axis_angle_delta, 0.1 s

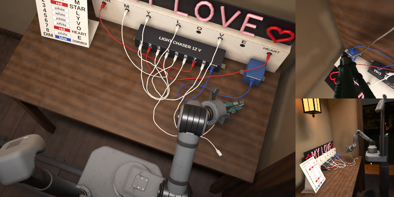R 534 -297 140, 62 -60 -50, -36 35 -86, 16. Base. Camera -75 -123 1522, 34 14 -93, 35 -94 -1

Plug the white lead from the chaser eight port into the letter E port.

position: 3.9 1.5 1.3; rotation: 0.01 -0.02 1.00 9.5; gripper: 0.9
base: 0.0 0.0 0.0
